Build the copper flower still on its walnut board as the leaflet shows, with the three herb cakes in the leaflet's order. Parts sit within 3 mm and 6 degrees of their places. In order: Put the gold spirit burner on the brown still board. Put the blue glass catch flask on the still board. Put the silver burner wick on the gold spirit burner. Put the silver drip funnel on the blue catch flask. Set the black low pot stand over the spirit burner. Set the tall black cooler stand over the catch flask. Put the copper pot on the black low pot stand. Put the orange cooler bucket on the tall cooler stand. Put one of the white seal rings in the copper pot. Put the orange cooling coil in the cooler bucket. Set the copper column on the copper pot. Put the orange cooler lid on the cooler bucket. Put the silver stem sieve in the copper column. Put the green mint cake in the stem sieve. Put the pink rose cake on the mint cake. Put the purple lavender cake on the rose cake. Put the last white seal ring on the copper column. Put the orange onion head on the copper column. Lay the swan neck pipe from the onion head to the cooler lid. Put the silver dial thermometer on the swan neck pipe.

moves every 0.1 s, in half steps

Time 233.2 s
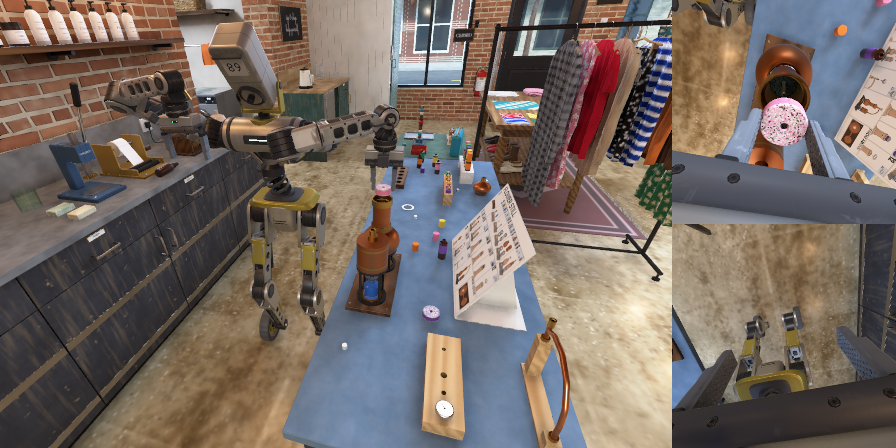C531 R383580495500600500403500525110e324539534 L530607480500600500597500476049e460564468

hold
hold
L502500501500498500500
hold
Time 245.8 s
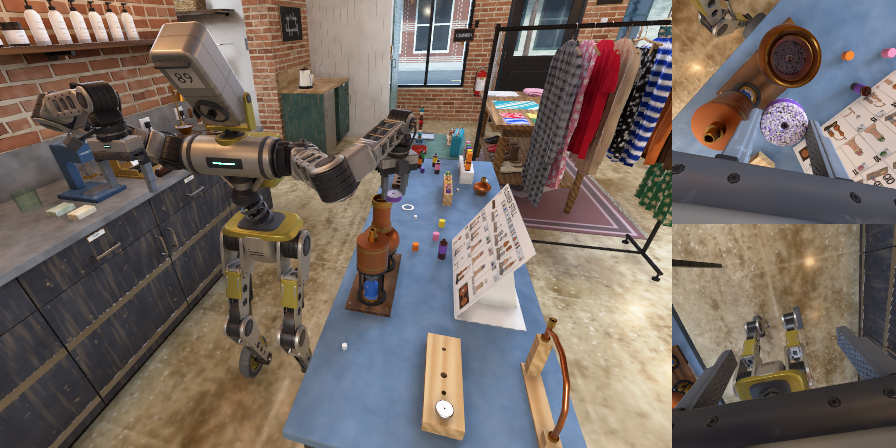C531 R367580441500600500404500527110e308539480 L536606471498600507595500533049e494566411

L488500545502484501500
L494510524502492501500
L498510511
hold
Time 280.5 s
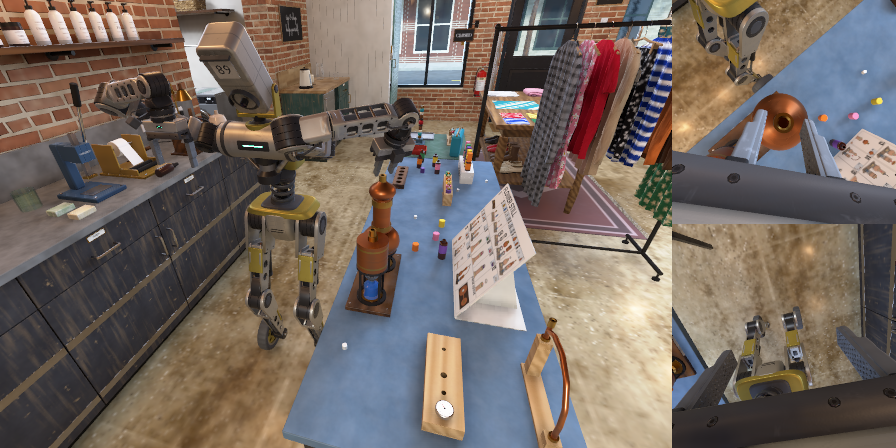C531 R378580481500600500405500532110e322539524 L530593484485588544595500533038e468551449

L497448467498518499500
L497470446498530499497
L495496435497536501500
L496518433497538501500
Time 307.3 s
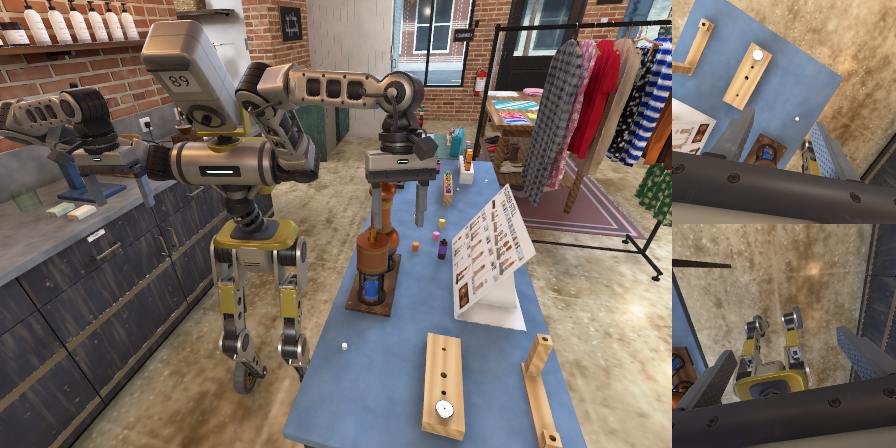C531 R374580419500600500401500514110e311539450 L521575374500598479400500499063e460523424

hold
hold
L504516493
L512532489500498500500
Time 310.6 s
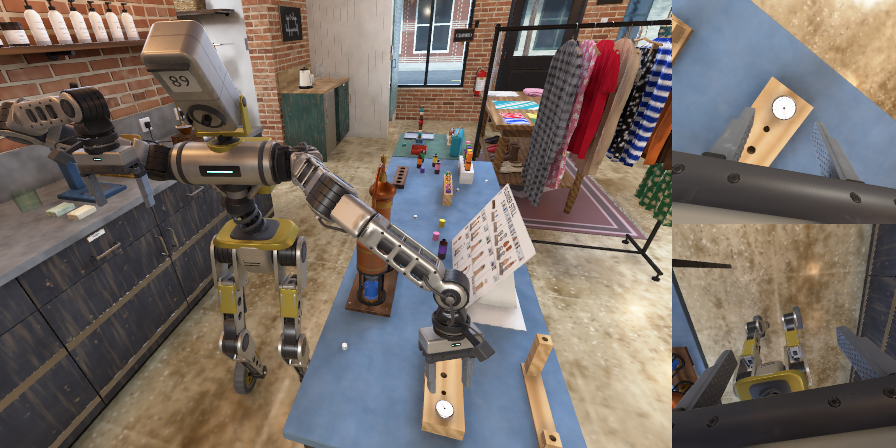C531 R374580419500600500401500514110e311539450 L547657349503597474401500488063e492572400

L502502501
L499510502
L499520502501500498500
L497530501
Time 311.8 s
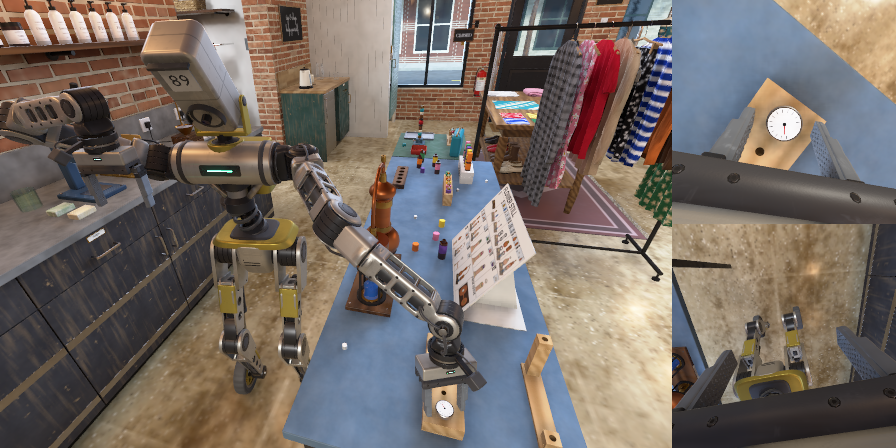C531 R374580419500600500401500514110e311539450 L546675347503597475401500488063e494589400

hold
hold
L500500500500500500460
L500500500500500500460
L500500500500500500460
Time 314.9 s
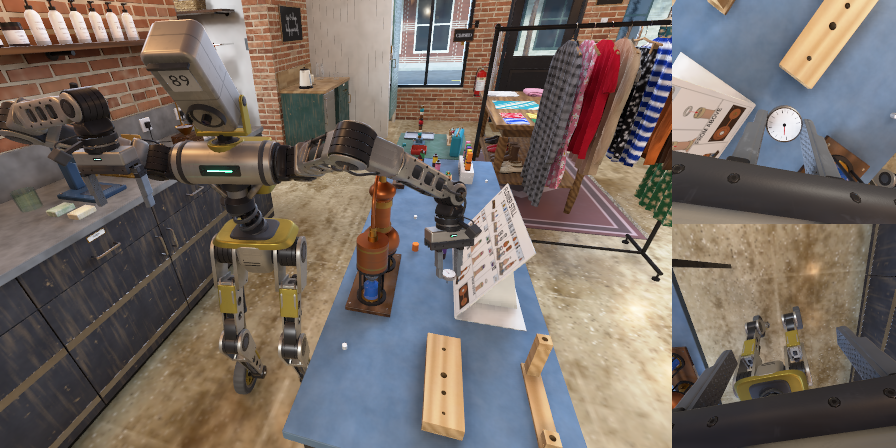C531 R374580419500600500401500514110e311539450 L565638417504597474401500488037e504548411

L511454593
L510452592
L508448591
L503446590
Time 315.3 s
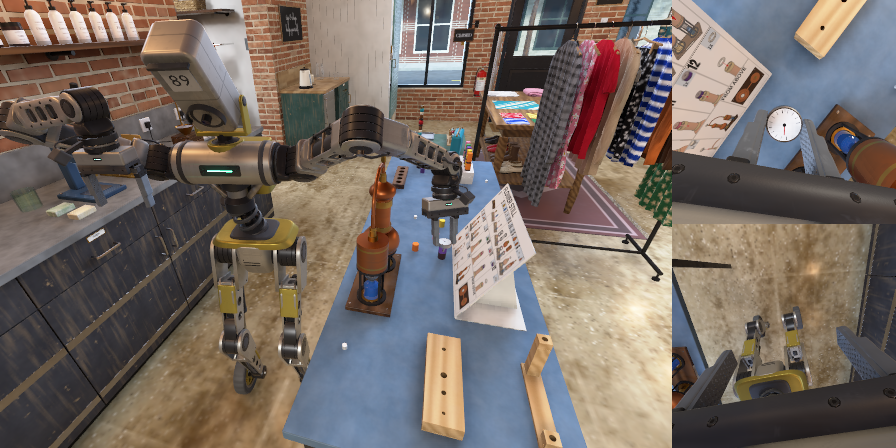C531 R374580419500600500401500514110e311539450 L567627437504597474401501487037e509543418

L500444588
L497442586
L493440584
L487438582
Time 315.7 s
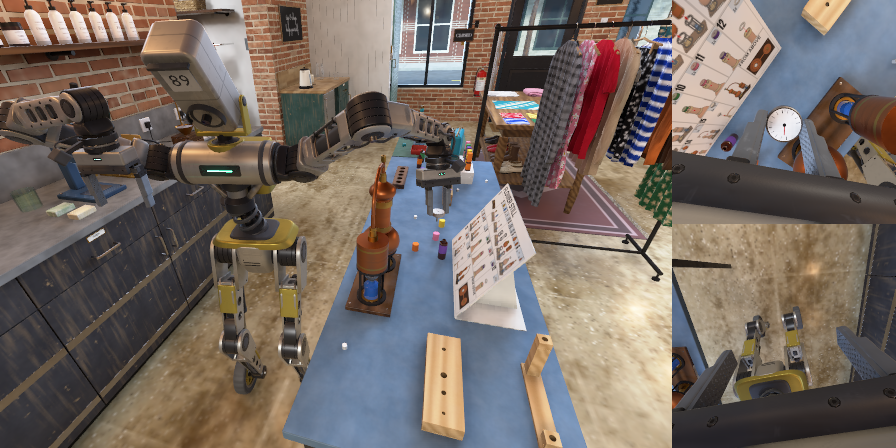C531 R374580419500600500401500514110e311539450 L566614457504597474401501487037e513538425

L484436580
L478432574
L473430571502498501500
L467428566
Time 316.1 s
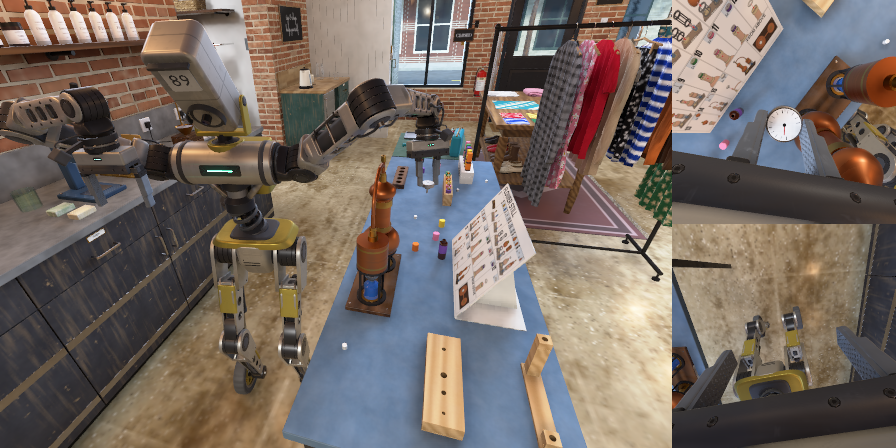C531 R374580419500600500401500514110e311539450 L562599474504597475401501487037e515533432

L459426559
L452426552
L445426545
L438426536
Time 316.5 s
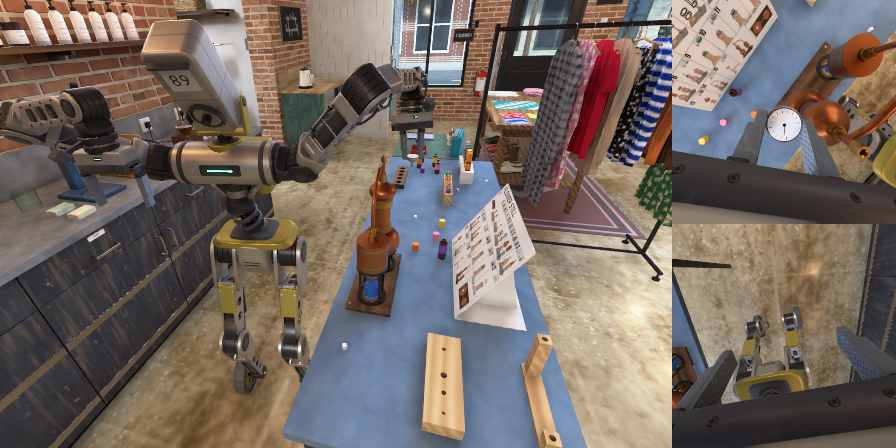C531 R374580419500600500401500514110e311539450 L551582486504597475401501486037e512526437

L432428525e452462515
L425434513e434458510
L419444504e423460505
L425466494e426470497
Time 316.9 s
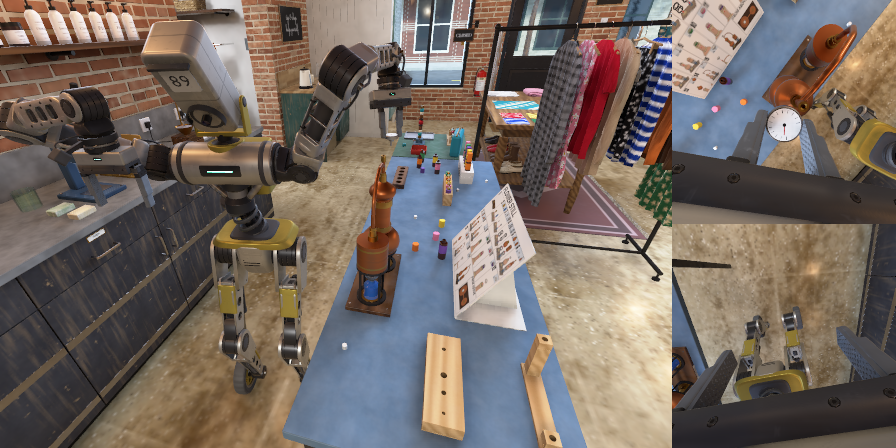C531 R374580419500600500401500514110e311539450 L534568489504597475401501486037e498518439

L438490489e444486487
L462508489
L483518494
hold
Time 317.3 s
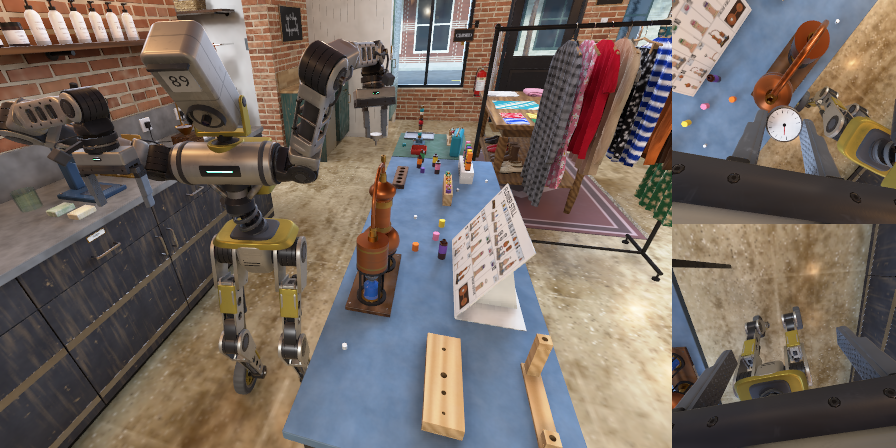C531 R374580418500600500401500514110e311539450 L525568487504597475401500486037e490516437

L500504500
hold
hold
L510500495
L520502487499500502500
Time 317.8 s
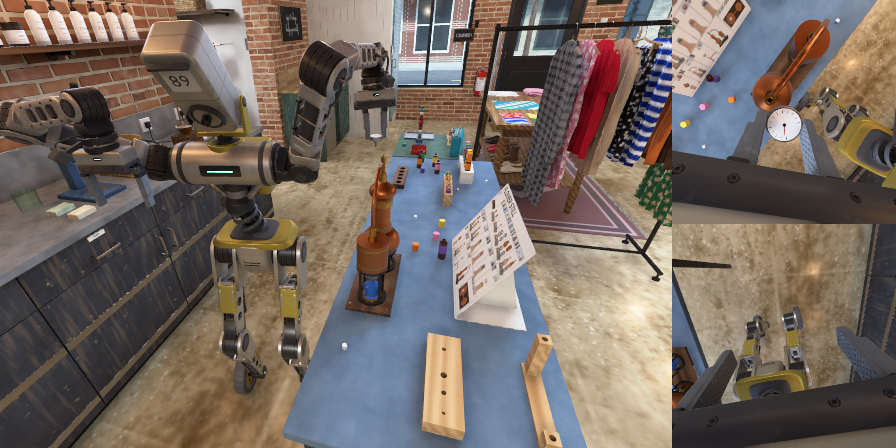C531 R374580419500600500401500514110e311539450 L526569487504597475401500487037e491516437

L527508484
L529514485
L517518492
L505522496
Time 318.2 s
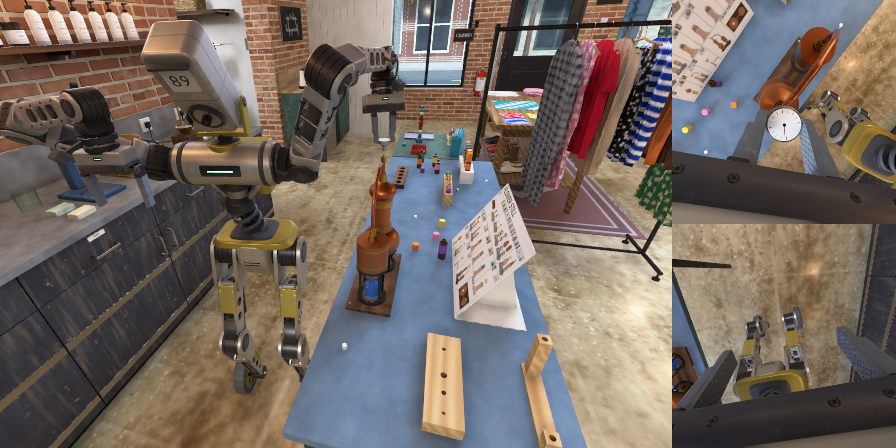C531 R374580418500600500401500514110e311539450 L531572484503597474401499487037e493518436

L500520500
L500516500
L500516500
L500516500
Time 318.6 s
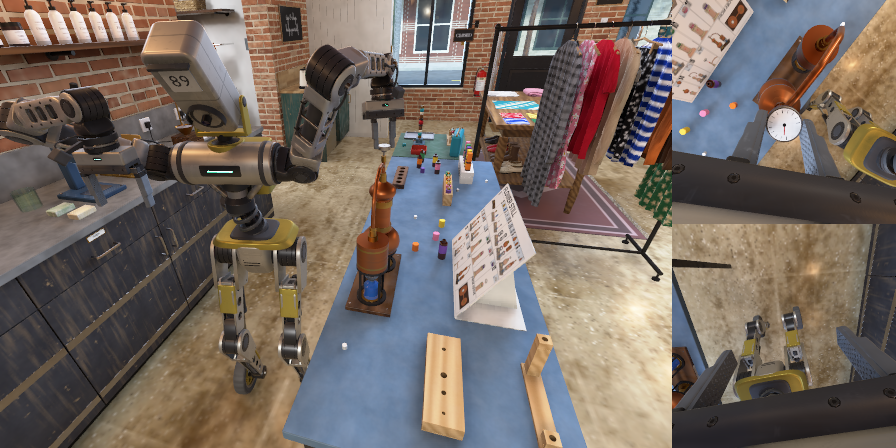C531 R374580419500600500401500514110e311539450 L531576484503597474401500486037e494518435

L500516500
L500514500
hold
hold
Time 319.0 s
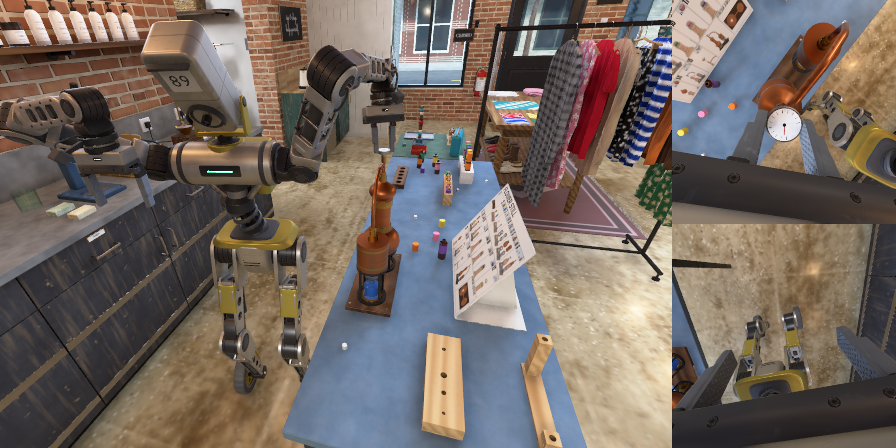C531 R374580419500600500401500514110e311539450 L531579484503597474401500486037e495518435

hold
L500500500498498499517
L501498498
L501498498500500500500
hold
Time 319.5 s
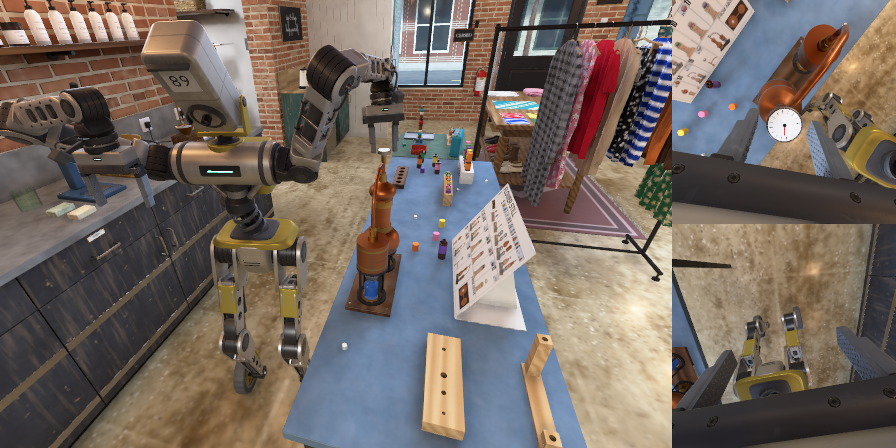C531 R374580419500600500401500514110e311539450 L531578484504596474401500486054e494518435

hold
hold
hold
L500486500e501502498
L498472499e497500498
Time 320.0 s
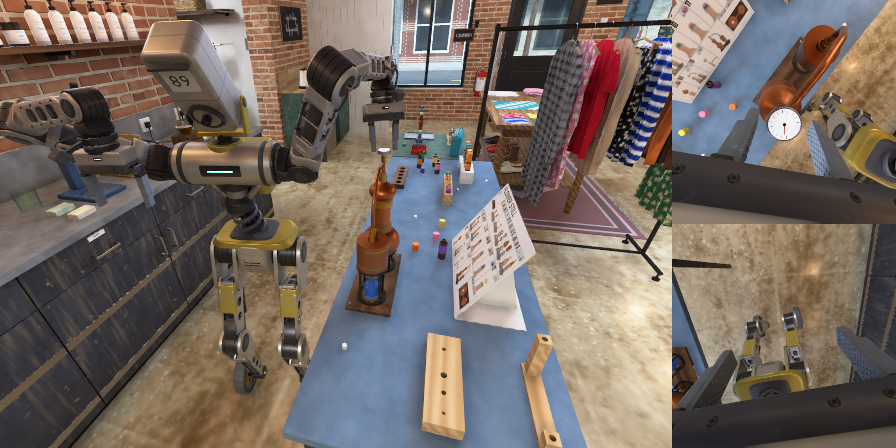C531 R374580419500600500401500514110e311539450 L531576484504597474401500486054e495519435

L485460497e483496496
L468452494e466492494
L445458486e432486494
L425470480e414488490
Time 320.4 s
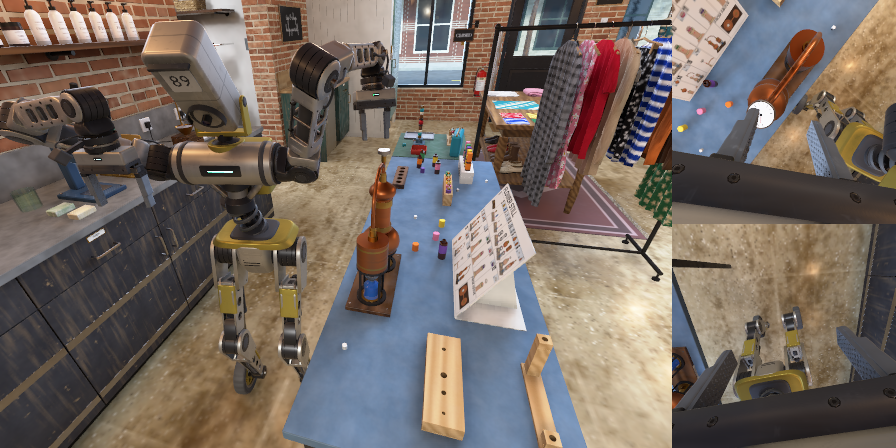C531 R374580419500600500401500514110e311539450 L522567481504597474401500486054e486517434

L416482479e401494491
L416490479e409504486
L425496483
L440498485
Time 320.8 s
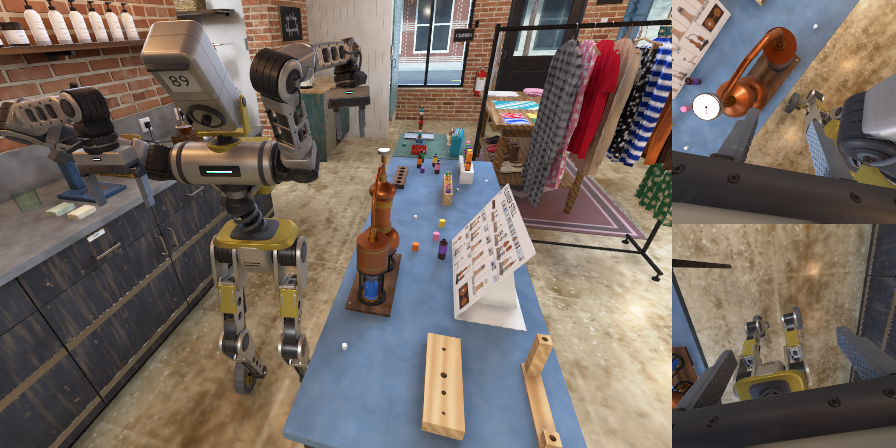C531 R374580418500600500401500514110e311539450 L505565477504596474401500486054e467517430

L457500489
L471500493
L488500497
hold
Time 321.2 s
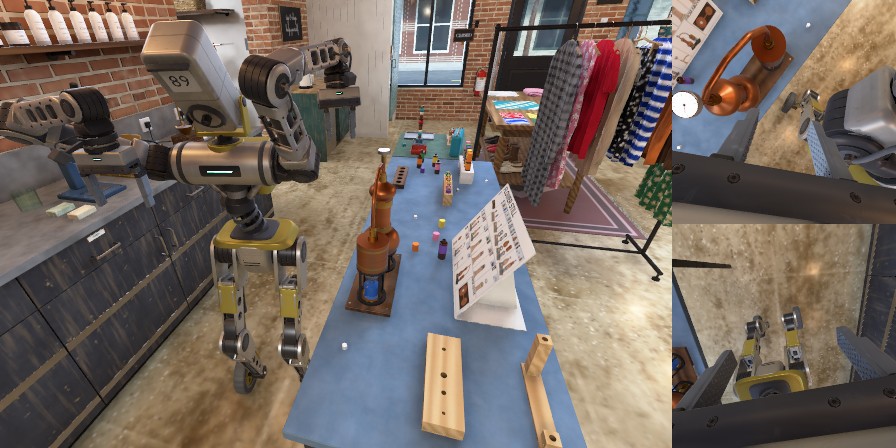C531 R374580419500600500401500514110e311539450 L500565476504597474401500486054e461520428

L500500500
hold
hold
hold
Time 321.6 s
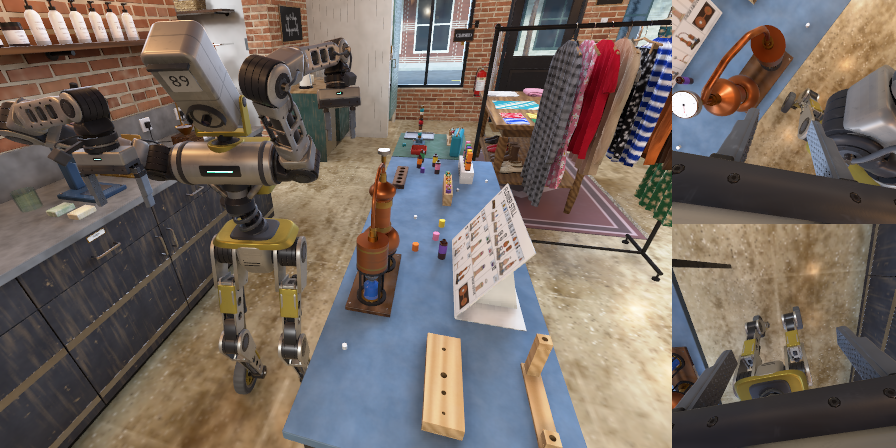C531 R374580419500600500401500514110e311539450 L499565476504596474401500486054e461520428

hold
hold
hold
hold
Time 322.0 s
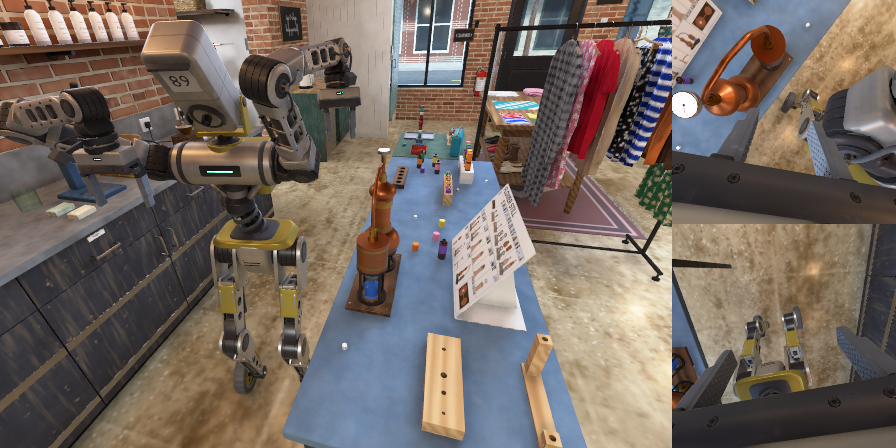C531 R374580419500600500401500514110e311539450 L499565476504596474401500486054e461519428

done
